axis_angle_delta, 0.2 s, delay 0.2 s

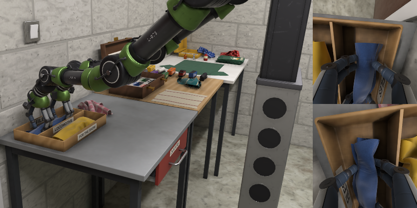R 749 -52 826, 3 0 -100, -100 1 -3, 33, tips 0 -26 146, 12 25 147, -12 25 147. L 750 81 838, 3 0 -100, 100 -1 3, 33, tips 0 26 146, 12 -24 147, -12 -25 146. Base. Camera -114 1053 1381, 33 -88 -33, -93 -37 5

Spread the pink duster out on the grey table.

right position: 0.0 0.1 0.8; rotation: 0.12 0.99 0.01 0.6; gripper: 4.4; thumb: 0.0 -0.5 0.0; index: 0.0 0.5 0.0; middle: 0.0 0.5 0.0
left position: 0.0 0.0 0.6; rotation: 0.02 0.94 -0.35 1.0; gripper: 4.4; thumb: 0.0 0.5 0.0; index: 0.0 -0.5 0.0; middle: 0.0 -0.5 0.0
base: 0.0 0.0 0.0
